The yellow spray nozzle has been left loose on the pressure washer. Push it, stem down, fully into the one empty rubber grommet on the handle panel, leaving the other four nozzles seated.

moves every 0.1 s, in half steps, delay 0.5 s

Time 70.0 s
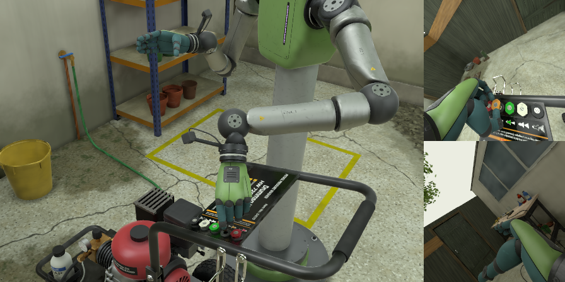C532 R460606548477501403406475522096t515488623i521606624m504606625r487607622l472604602e514662656 L510662419503599490506510599010t518472607i518437608m507456568r490459561l478460555e594607462

L502510500
L500498500
hold
hold
hold
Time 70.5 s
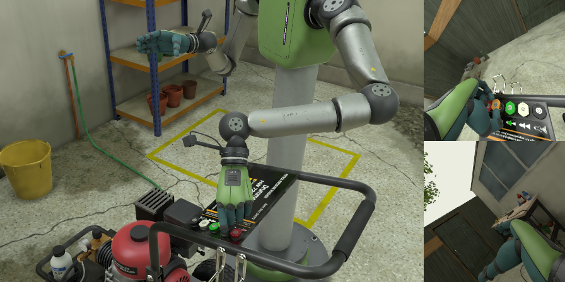C532 R460606548477501403406475522096t515488623i521606624m504606625r487607622l472604602e514662656 L510663419503599490506510599010t518472607i518437608m507456568r490459561l478460555e595607462

hold
hold
L500502500
L502504500
L502508498
L502510498
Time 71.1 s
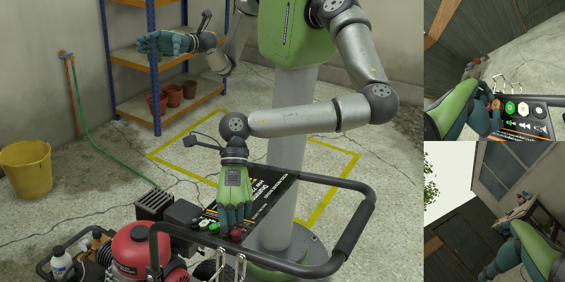C532 R460606548477501403406475522096t515488623i521606624m504606625r487607622l472604602e514662656 L510663419503599490506510599010t518472607i518437608m507456568r490459561l478460555e595607462

L502510498
L500498500
Lt499498498i500503499
hold
hold
Lt500499500i500502500
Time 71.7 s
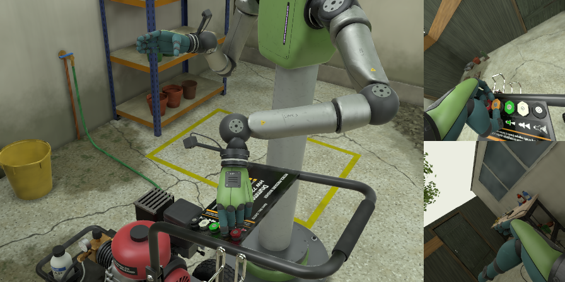C532 R460606548477501403406475522096t515488623i521606624m504606625r487607622l472604602e514662656 L510664419502599490506510599010t518472607i518437608m507456568r490459561l478460555e595608462

Lt501499500
L500502500
L500506498t500498500i500502500
L502510498
L504512498
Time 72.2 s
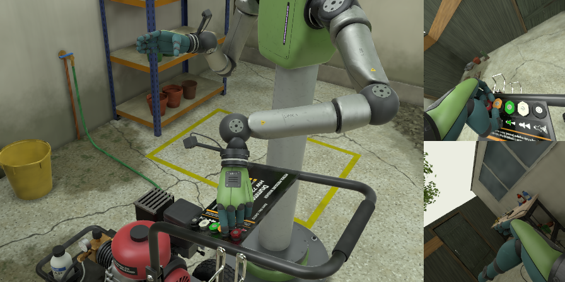C532 R460606548477501403406475522096t515488623i521606624m504606625r487607622l472604602e514662656 L510664419503599490506510599007t517470605i518440607m507456568r490459561l478460555e595608462

L504514496t500499500
L502516496
L504520494502498498500
L500502498500500500500
L500496496500500500500
